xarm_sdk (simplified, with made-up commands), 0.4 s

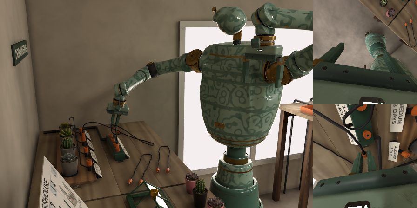R 420 -510 90, 14 -22 -97, 91 -36 21, 13. L 330 309 431, 0 0 -100, 1 -100 0, 110. Base. Camera 1240 855 613, -62 -75 -25, -77 64 -1
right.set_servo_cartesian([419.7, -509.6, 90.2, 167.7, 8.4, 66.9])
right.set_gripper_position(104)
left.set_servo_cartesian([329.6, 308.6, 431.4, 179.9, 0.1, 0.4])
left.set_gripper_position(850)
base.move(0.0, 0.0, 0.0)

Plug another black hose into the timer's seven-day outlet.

right.set_servo_cartesian([446.9, -458.7, 111.3, 167.2, -14.3, 55.4])
right.set_gripper_position(1)
left.set_servo_cartesian([329.6, 308.7, 431.4, 179.9, 0.1, 0.4])
